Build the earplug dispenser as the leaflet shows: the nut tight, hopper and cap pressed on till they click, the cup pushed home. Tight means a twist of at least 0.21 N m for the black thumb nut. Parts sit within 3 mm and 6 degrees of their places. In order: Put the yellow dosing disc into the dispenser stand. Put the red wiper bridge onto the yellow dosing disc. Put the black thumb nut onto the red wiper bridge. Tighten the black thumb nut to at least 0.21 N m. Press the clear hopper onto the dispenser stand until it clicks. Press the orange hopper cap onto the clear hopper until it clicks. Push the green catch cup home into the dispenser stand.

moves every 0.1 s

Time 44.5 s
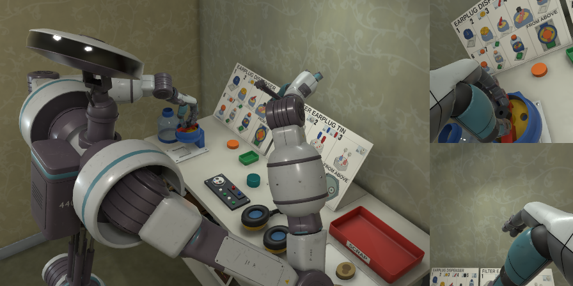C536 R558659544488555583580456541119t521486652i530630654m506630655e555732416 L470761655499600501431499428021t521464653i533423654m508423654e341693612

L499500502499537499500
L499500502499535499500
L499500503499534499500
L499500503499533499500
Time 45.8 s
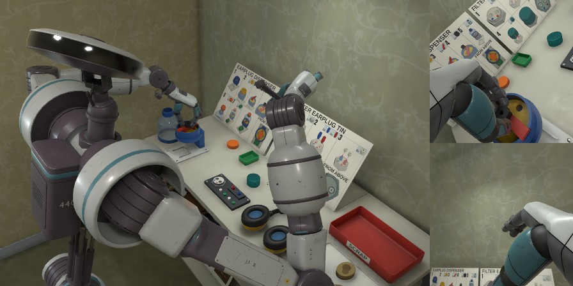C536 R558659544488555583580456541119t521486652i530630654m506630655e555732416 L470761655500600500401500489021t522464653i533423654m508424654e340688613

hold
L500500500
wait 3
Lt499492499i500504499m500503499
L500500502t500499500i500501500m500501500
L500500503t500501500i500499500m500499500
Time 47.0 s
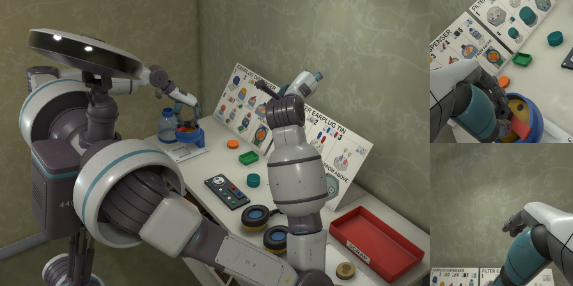C536 R558659544488555583580456541119t521486652i530630654m506630655e555732416 L470760656500600500401500489026t522467653i534420655m508421654e341688613

Lt499507500i499492500m500492500
Lt500505499i499492499
Lt500501500i500496500
Li501500500
hold
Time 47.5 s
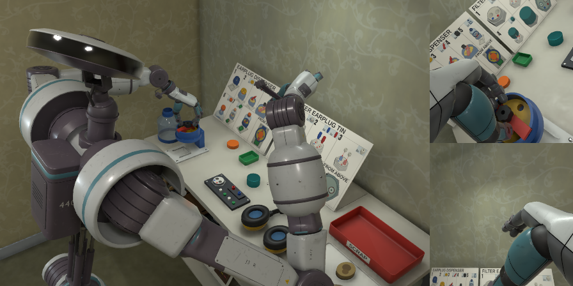C536 R558659544488555583580456541119t521486652i530630654m506630655e555732416 L470760656500600500401500489038t521472653i534413655m508414654e341688613

Lt500499500m501499500
L500499500
L499495500
L499485500
L495480498500497500500
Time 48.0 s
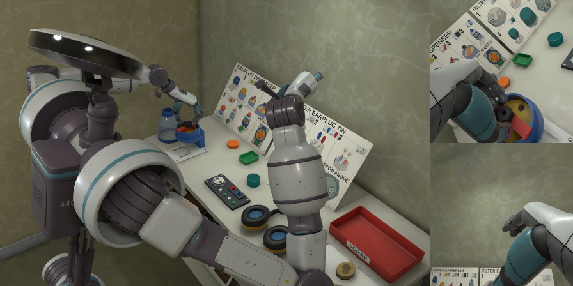C536 R558659544488555583580456541119t521486652i530630654m506630655e555732416 L470758656500600500401500489037t521471653i534413655m509413654e340687613

L488485494500490500500
L480494490500484500500
L475499487499481500500
L474499486499481500500
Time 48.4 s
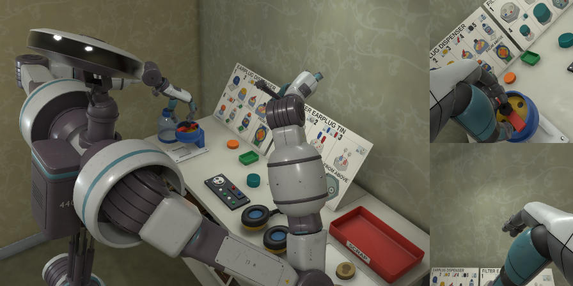C536 R558659544488555583580456541119t521486652i530630654m506630655e555732416 L463754653500600500404500470037t521471653i534413655m509413654e333675611

L474500486500481500500
L475501486500481500500
L475501486500481500500
L477501487499482500500
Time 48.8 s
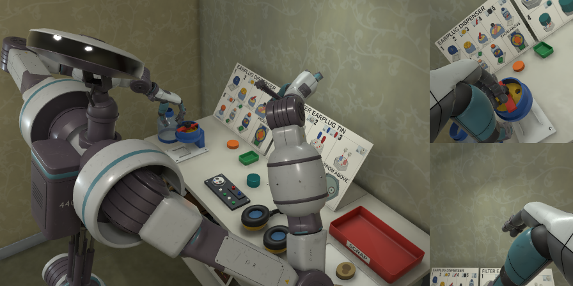C536 R558659544488555583580456541119t521486652i530630654m506630655e555732416 L452755648499600500416499446037t521471653i534413655m509413654e326658608

L481500491500486499500
L487500494500490500500
L494500497500495500500
L499500499
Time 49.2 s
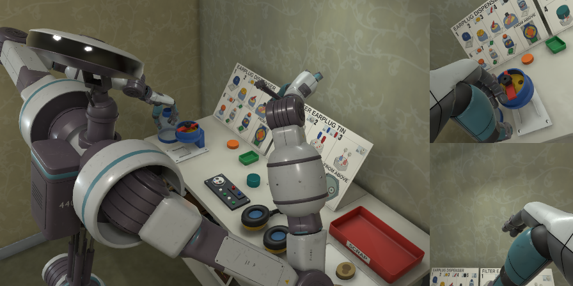C536 R558659544488555583580456541119t521486652i530630654m506630655e555732416 L447754645500600500425500434037t521471653i534413655m509413654e325651606

hold
hold
hold
Lt511494501i501489501m500497501
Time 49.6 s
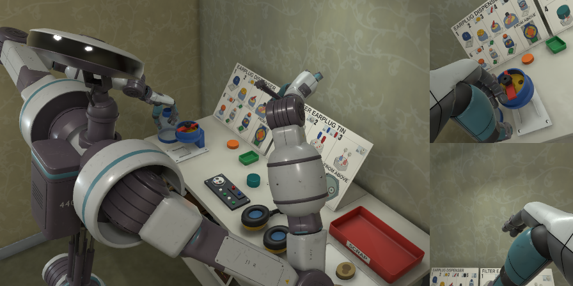C536 R558659544488555583580456541119t521486652i530630654m506630655e555732416 L447755645500600500425500434037t522471653i534413655m509413654e325651606

Lt544473493i502467499m500480506
Lt562450476i503436485m499447502
Lt551432456i502428470m497413478
Lt509427446m497427471
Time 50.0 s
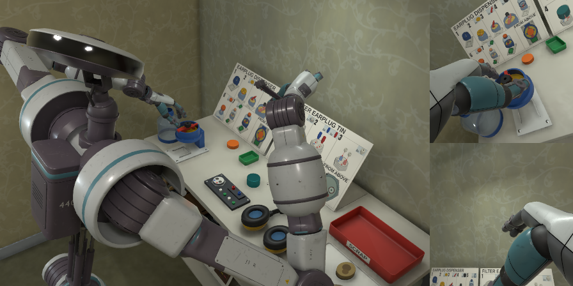C536 R558659544488555583580456541119t521486652i530630654m506630655e555732416 L447755645500600500425500434052t591411622i537339635m508339648e325651606

Lt490450460i500479484m498462478
Lt493479482i500494493m499487489
Lt496496497i501499498m499500500
Lt496508511i502510509m500547523
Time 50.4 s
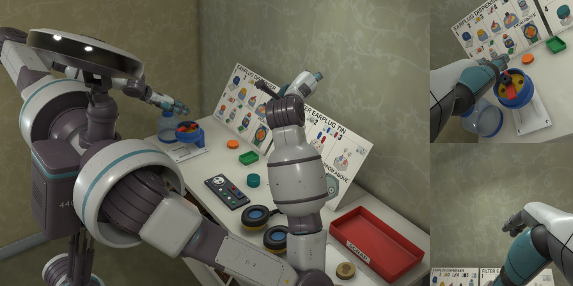C536 R558659544488555583580456541119t521486652i530630654m506630655e555732416 L447755645500600500425500434034t580377595i538328625m506319634e325651606

Lt485516519i503523518m501612508
Lt475522520i502528520m501624453
Lt471519512i502520512m501578429
Lt480511505i501511506
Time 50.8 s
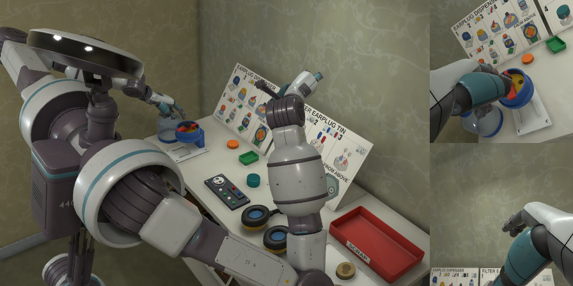C536 R558659544488555583580456541119t521486652i530630654m506630655e555732416 L447755645500600500425500434000t550400617i541357646m507451593e325651606

Lt489504501i500508504
Lt498503500i499506503m500500492
L500501500t500502500m500499494
L500505494
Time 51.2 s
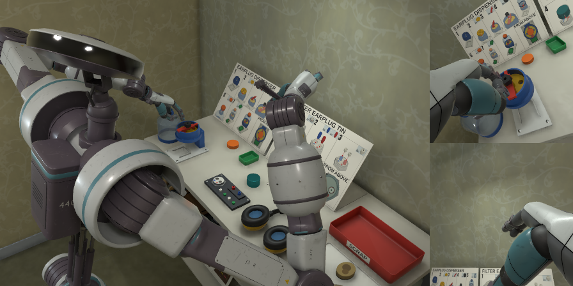C536 R558659544488555583580456541119t521486652i530630654m506630655e555732416 L447755645500600500425500434000t545404617i540364650m508450581e325651606

L499512488t499501500
L499517489t500501500
L499519497
L502515508
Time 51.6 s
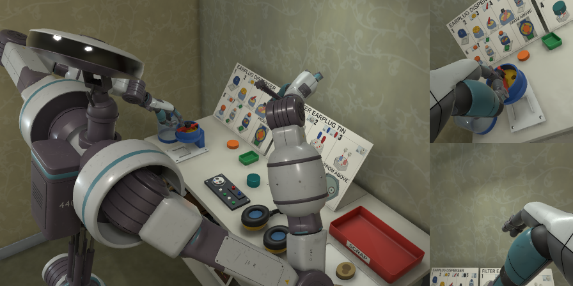C536 R558659544488555583580456541119t521486652i530630654m506630655e555732416 L446761642500600500425500434000t544405617i540364650m508450580e325653607

L504509515
L505503517
L505500515
L508500513
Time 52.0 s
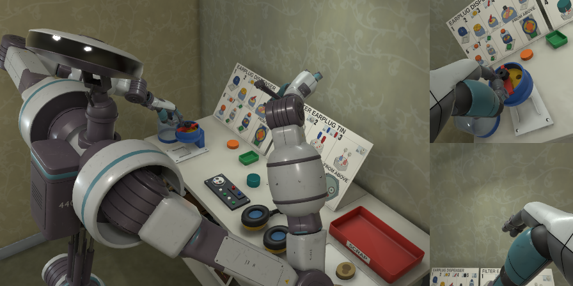C536 R558659544488555583580456541119t521486652i530630654m506630655e555732416 L447762647500600500425500434000t545405617i539372652m508450580e326658608

L511500511i500493498
L515500506i502492497
L516499501i504492497
L516499496i505491497
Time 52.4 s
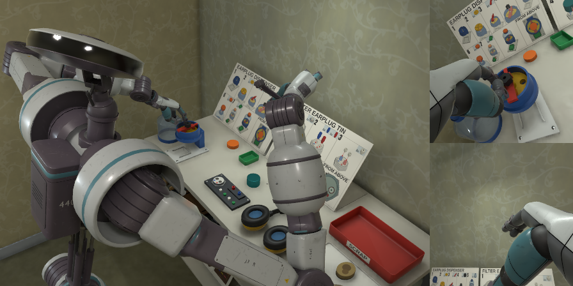C536 R558659544488555583580456541119t521486652i530630654m506630655e555732416 L452763651500600500426500433000t545405617i535366650m508450580e328664609

L515499491i505490496
L513498486i506494497
L508498484i506498499
L502499484i506501500
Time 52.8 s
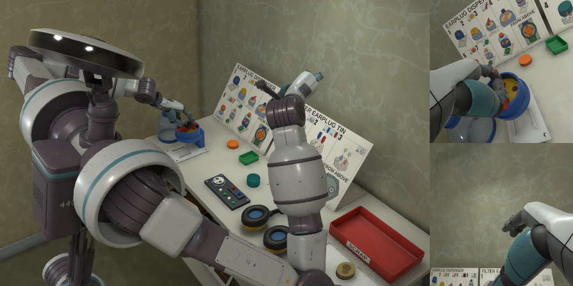C536 R558659544488555583580456541119t521486652i530630654m506630655e555732416 L456763646500600500426500433000t545405617i541355646m508450580e329668610

L497500486i504502501
L493500489
L490500492i499504502
L489500494i498506503
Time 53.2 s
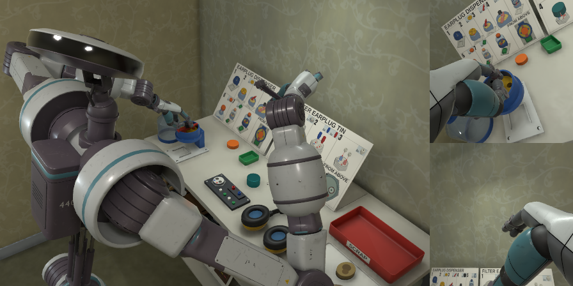C536 R558659544488555583580456541119t521486652i530630654m506630655e555732416 L453763642500600500425500434000t545405617i545357647m508450580e328664609

L487500498i497507503
L487500503i496508503
L487500507i496507503
L489501512i496506502
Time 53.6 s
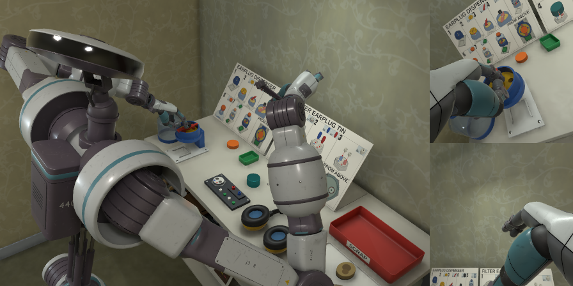C536 R558659543488555583580456541119t521486652i530630654m506630655e555732416 L449762642501600500424501435000t545405617i546366650m508450580e326658608

L492502515i493503502
L497502517i492500500
L503501514i496497499
L507499512i498496499
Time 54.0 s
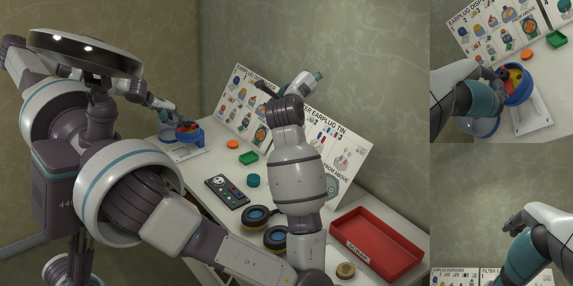C536 R558659544488555583580456541119t521486652i530630654m506630655e555732416 L448763648500600500425500434000t545405617i537372652m508450580e326658608

L511499510i500493498
L514499506
L515500502i502493498
L516500497i503492497
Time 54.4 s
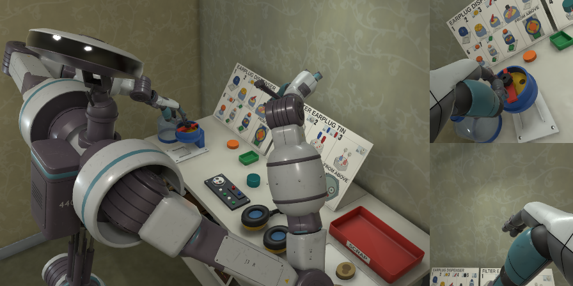C536 R558659544488555583580456541119t521486652i530630654m506630655e555732416 L452763650500600500426500433000t545405617i533368651m508450580e328664609

L515499492i504492497
L513499487i506494497
L509498484i507498499
L503499483i507501500
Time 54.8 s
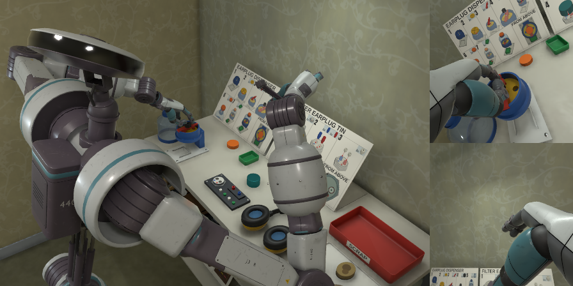C536 R558659544488555583580456541119t521486652i530630654m506630655e555732416 L456763646500600500426500433000t545405617i539356646m508450580e329669610

L497499484i506505502
L493501487i505507503
L490501490i502508503
L488501494i500505502
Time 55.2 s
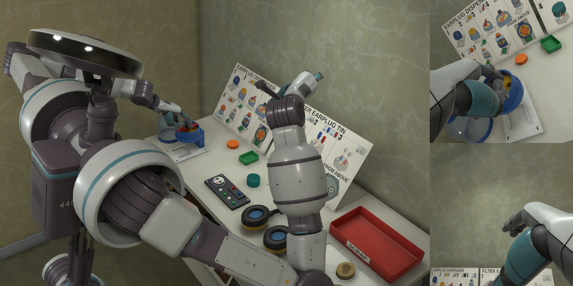C536 R558659544488555583580456541119t521486652i530630654m506630655e555732416 L453763641500600500425500434000t545405617i545363648m508450580e328665609

L487499499i500505502
L487499503i499503502
L488500506
L491501510i495500501
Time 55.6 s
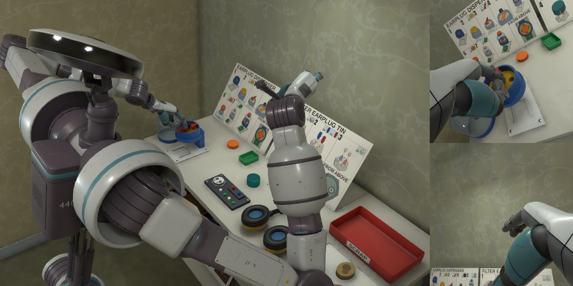C536 R558659544488555583580456541119t521486652i530630654m506630655e555732416 L449762642500600500424500434000t545405617i546367651m508450580e326658608

L494501514i494499500
L498501515i493498499
L502501515i496498499
L504500510i497496499
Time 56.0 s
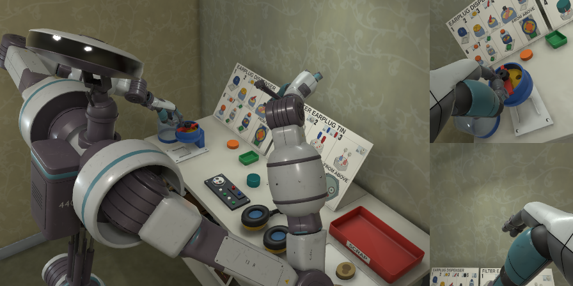C536 R558659544488555583580456541119t521486652i530630654m506630655e555732416 L448762647500600500425500434000t545405617i539373652m508450580e326657608

L503500506i498494498
Li499493498
Li501493497
Li502492497
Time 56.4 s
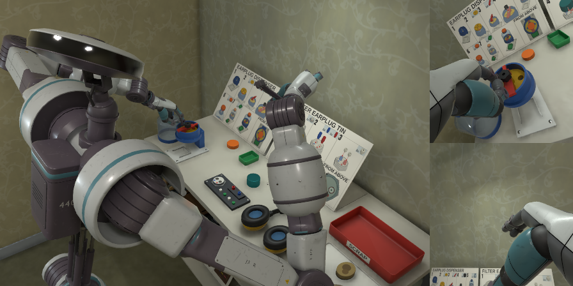C536 R558659544488555583580456541119t521486652i530630654m506630655e555732416 L448763648500600500425500434000t545405617i537369651m508450580e326658608

L503500500i503491496
L507500503i504490496
L512500505
L516499503i505491497
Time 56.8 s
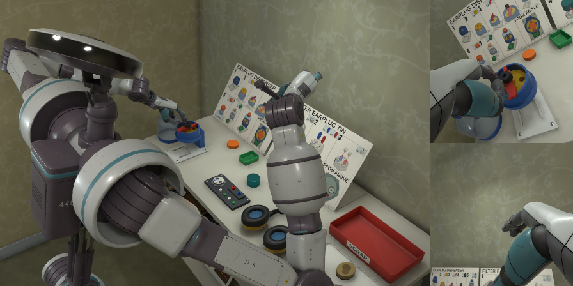C536 R558659544488555583580456541119t521486652i530630654m506630655e555732416 L450763650500600500426500433000t545405617i536363649m508450580e327661609

L517499499i505492497
L516499494i506495498
L513499490i506499499
L509499488i505500500
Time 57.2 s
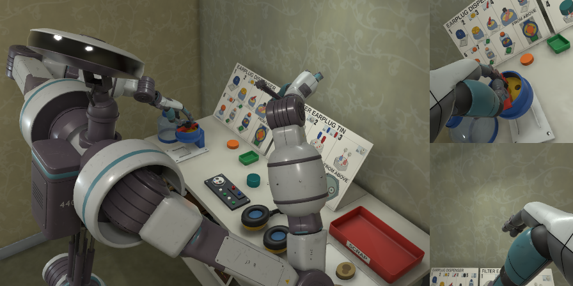C536 R558659544488555583580456541119t521486652i530630654m506630655e555732416 L456763648500600500425500434000t545405617i543356646m508450580e329668610

L504500487i503501500
L500500487i499507503
L496500488i496508503
L493500490i496505502
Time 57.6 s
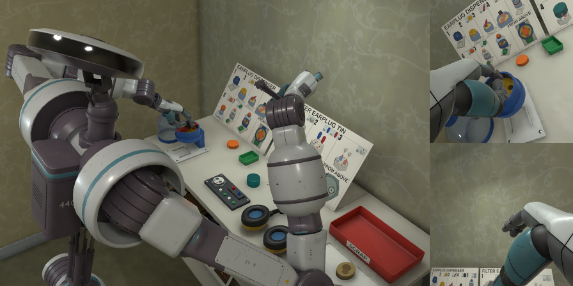C536 R558659544488555583580456541119t521486652i530630654m506630655e555732416 L455762643500600500425500434000t545405617i543360648m508450580e329667610

L489501492i496506502
L487501496i496505502
L485500500i496505502
L486500505i496504502
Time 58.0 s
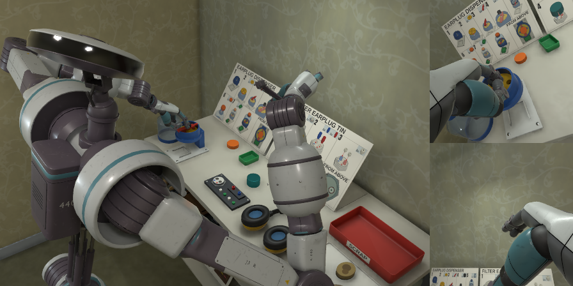C536 R558659544488555583580456541119t521486652i530630654m506630655e555732416 L451762641500600500424500435000t545405617i542364649m508450580e327660609

L488500510i495504502
L491501514
L495502515i496498500
L500501514
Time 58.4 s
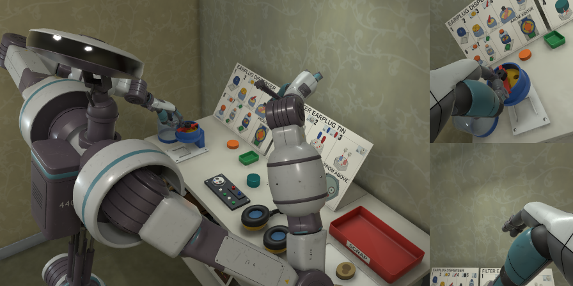C536 R558659544488555583580456541119t521486652i530630654m506630655e555732416 L447763646500600500425500434000t545405617i538371652m508450580e326657608

L504500513
L509500511i501492497
L512500509i502491497
L515499504i503491497
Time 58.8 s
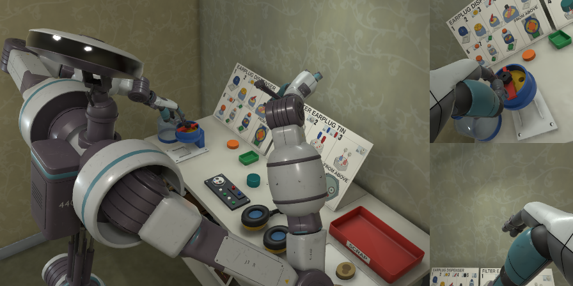C536 R558659544488555583580456541119t521486652i530630654m506630655e555732416 L450763650500600500425500433000t545405617i535369652m508450580e327661609

L516499500i503493498
L516499494i503494498
L514499490i505495498
L510499486i506496498
